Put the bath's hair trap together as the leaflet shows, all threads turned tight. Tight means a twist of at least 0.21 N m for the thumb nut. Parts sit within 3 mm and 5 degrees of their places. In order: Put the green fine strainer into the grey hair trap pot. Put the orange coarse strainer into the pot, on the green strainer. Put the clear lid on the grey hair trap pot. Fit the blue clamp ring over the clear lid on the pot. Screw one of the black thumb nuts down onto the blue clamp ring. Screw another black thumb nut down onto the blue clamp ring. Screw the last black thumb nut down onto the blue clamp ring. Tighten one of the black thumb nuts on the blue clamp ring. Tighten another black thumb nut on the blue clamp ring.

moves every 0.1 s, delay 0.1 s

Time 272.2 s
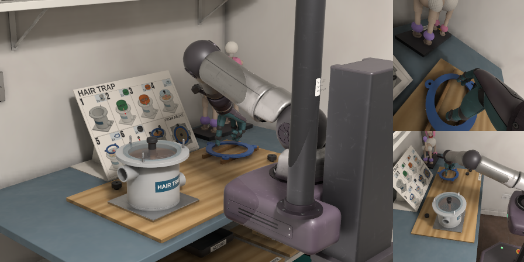C517 R526654733490599506568502574093t515493624i522602625m505600626r487566618l477550600e504566627

Rt500495499r501534505
Rr501514498l499524494
Rr500508499l501507497
R501500499t500511501i500488501m500488500r500497499l500496502
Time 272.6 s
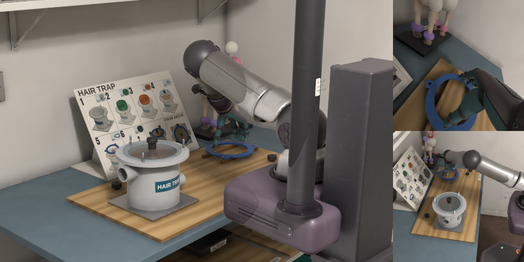C517 R526654733490599506568502574096t515488623i521606624m504606625r487605622l472601604e504566627

Rr500489500l500495503
R501502499t500507501i500494501m500490500l500495503
R500504499i499500500m499500500
R500505499t500509501i499495501m500499500
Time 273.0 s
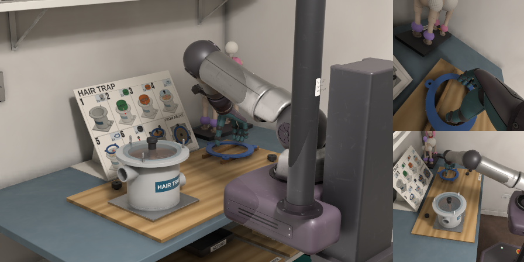C517 R526654733491599506568502574083t515498625i521596626m504594625r487594622l472595607e504566627

R500506499t500502500i500497500
R500507499t500510501i500496501m500496500
R500508499t500497499i500501499m500499500
R501509499t500509500i500497500m500498500
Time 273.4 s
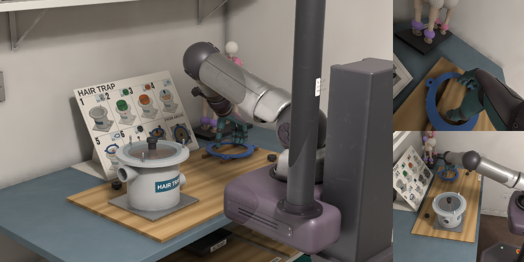C517 R526657732491599506568502574072t515505625i521592626m504592625r487594622l472595607e503568627

R501510499t500495499i500502499m500501500
R501510499
R501509499
R500507499
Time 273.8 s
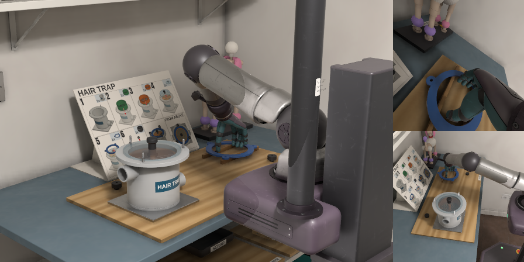C517 R526660732490599506568502574077t515501624i521593625m504593625r487594622l472595607e503570628

hold
hold
hold
R501499499
hold
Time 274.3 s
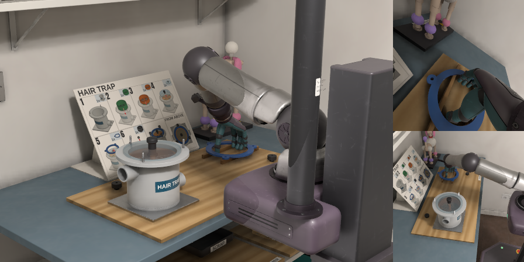C517 R526661732490599506568502574078t515500624i521594625m504593625r487594622l472595607e503571628

Rt498492500i500499501m500498500r500508500
Rt498489499i501513497r500514497
Rt498489498i501514497m500498500r499514497
Rt498484494i501513497r499515496
Rt498480492i501511497r498515495
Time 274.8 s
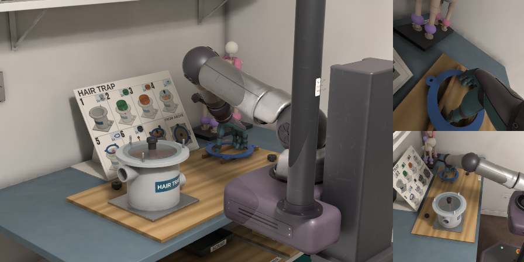C517 R526661732490599506568502574084t512497625i521602624m504591625r488602621l472595607e503570628

Rt499476491i502515495r497515495
Rt500475491r496515495
Rt500475491r495515495
Rt500475492i503515494
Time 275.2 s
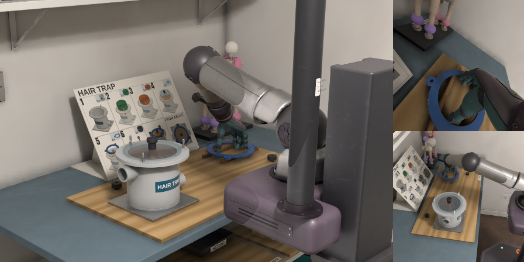C517 R526661732490599505568503574084t509498625i521603625m504591625r488604621l472595607e504570628

hold
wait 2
R500496499
R499490498
R496481492
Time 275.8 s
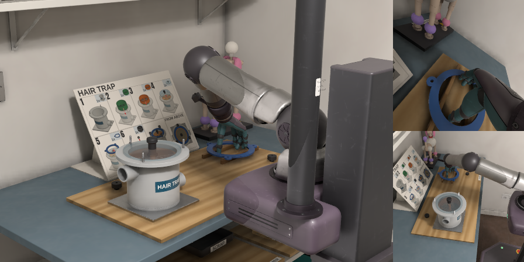C517 R526661732490599505568503574083t508499625i521603625m504591625r488605620l472595607e503570628

R491472483
R484467470
R477465458
R472465450500501499500
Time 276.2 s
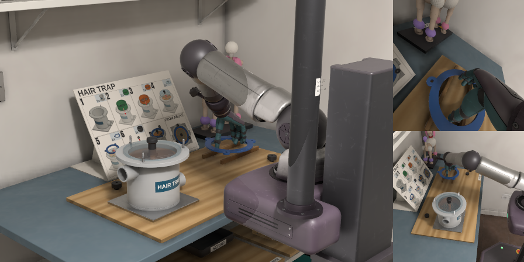C517 R522653727490599506568502574083t508499625i521603625m504591625r488605620l472595607e499561620

R469465445
R468465444
R469465443
R469465443499501500500
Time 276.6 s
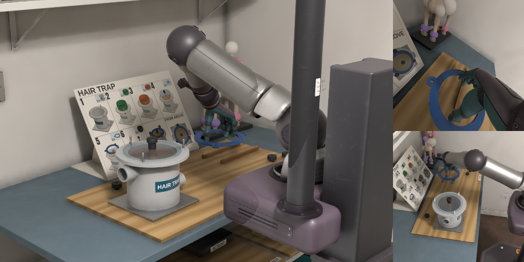C517 R512642710491599506568501573083t508499625i521604625m504591625r488605620l472595607e492551602

R469465444
R469466444
R468466444500501500500e494483439
R468466444e497485439
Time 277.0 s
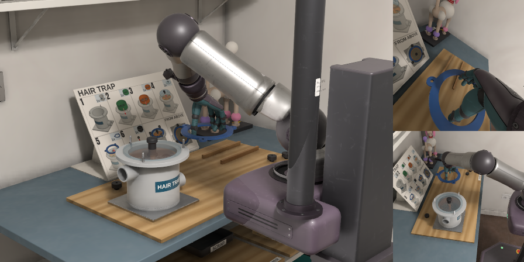C517 R502631692491599506569502572083t508499625i521604624m504591625r488605620l472595607e489543583

R468465444500501500500e500486439
R469465444e504486442
R469466444499501500500
R469470443
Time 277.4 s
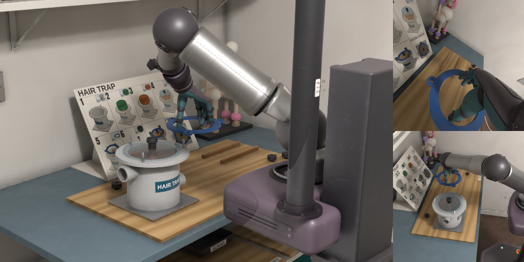C517 R492620674491599507570501572083t508499625i521604624m504591625r488605620l472595607e490539563

R468476442
R467484440500501500500
R466491439
R465496438
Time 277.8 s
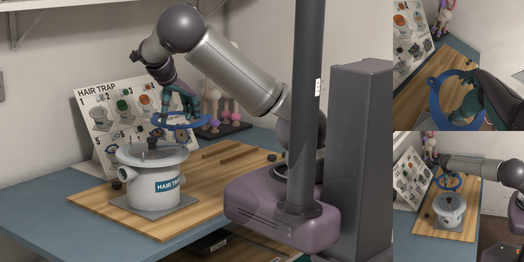C517 R481613655491599507570502571083t508499625i521604624m504591625r488605620l472595607e493537547

R466500439499501500500
R470506446
R476512455
R485516470
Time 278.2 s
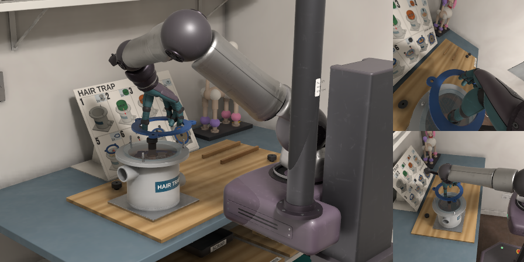C517 R470614637491599507571502570083t508499625i521604624m504591625r488605620l472595607e495540534

R492516483
R498511493
hold
R501501499
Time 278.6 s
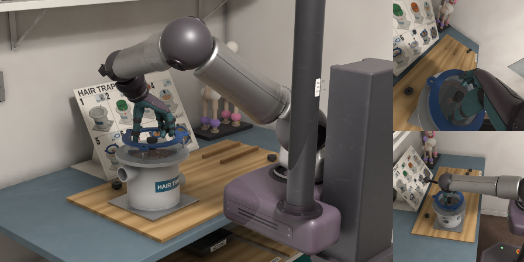C517 R467619631491599506571502570083t508499625i521604624m504591625r488605620l472595607e495542532

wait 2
R501499500
hold
R501500501500501501500
hold
R501501501500501502500
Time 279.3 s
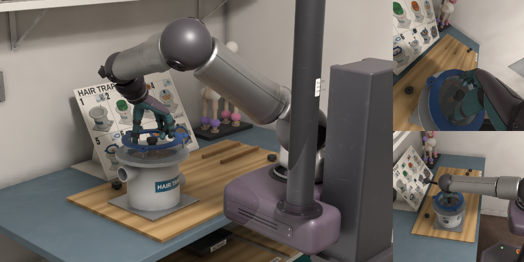C517 R467619631491599506571502570083t508499625i521604624m504591625r488605620l472595607e495542532

R501501501
R502503500
R502504500
R502506500
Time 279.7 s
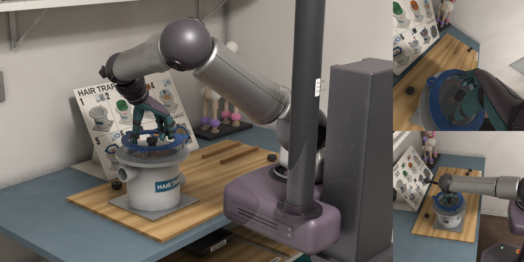C517 R467620631489599506572503569083t508499625i521604624m504591625r488605620l472595607e495542532

R501506500
R502505500
R502504500
hold
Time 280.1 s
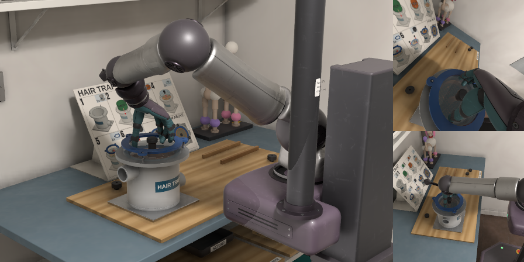C517 R467622631489599506572503569083t508499625i521604624m504591625r488605620l472595607e494543532

hold
hold
Rt504481495i503515494r499510497
Rt504475492r498512496
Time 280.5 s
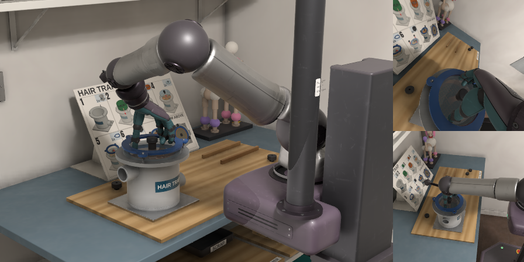C517 R467623631490599506572503569083t509500625i521604624m504591625r488605620l472595607e494543532

Rt506498499i500492501m500503500r500492501
hold
Rt505500499r499492501
R501500500t502502500i500495500m500501500r500494501
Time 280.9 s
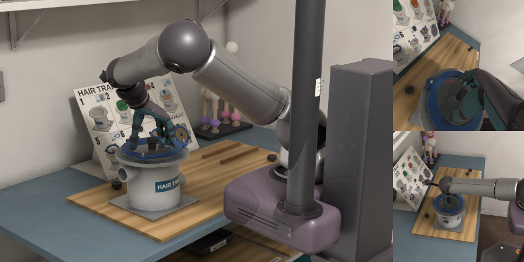C517 R467623631490599506572503570082t514498624i521597625m504593625r488598621l472595607e494543532

R501500500t501513501i500493501m500496500
Rt502526500i500487501m500492500
Rt500498500i500500499m500501500r500499500
Ri500504499
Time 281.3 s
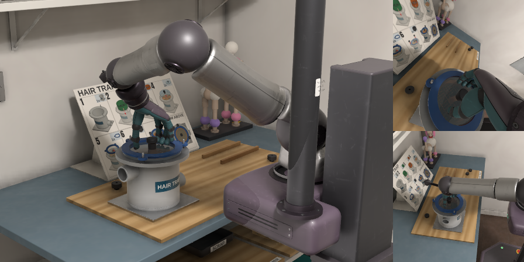C517 R467623631490599506572503569058t516515625i521587626m504589625r488594622l472595607e494543532

Rm500506500
Rm500504500
R502497500
R502493500
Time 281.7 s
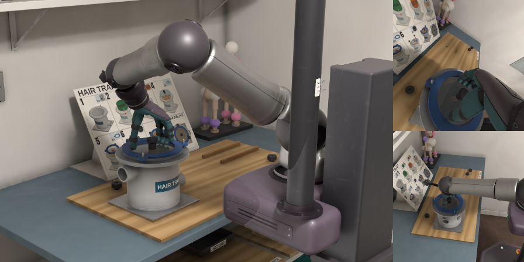C517 R467623631490599506572503569078t515500625i521593625m504594625r488594622l472595607e494543532

R502486500
R501480500m500499500
R501480500m500498500
R501483500
